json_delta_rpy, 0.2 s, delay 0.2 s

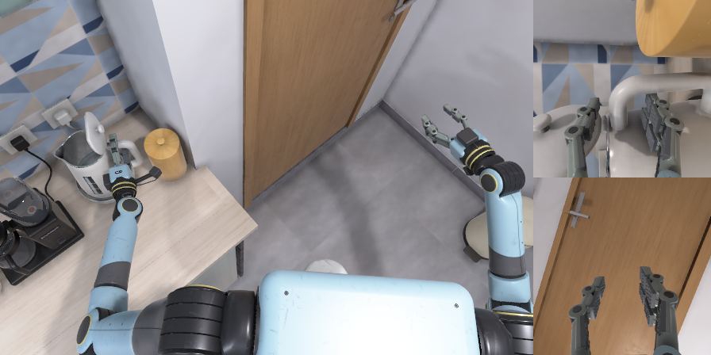R 563 -267 398, 86 39 -33, -49 79 -37, 48. L 510 579 190, 92 36 -15, -14 -6 -99, 61. Camera -2 172 1240, 39 -3 -92, 7 -100 6

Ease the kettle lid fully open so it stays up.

{"left": {"position": {"x": -11.4, "y": -4.2, "z": 0.4}, "grip": 0.60}}
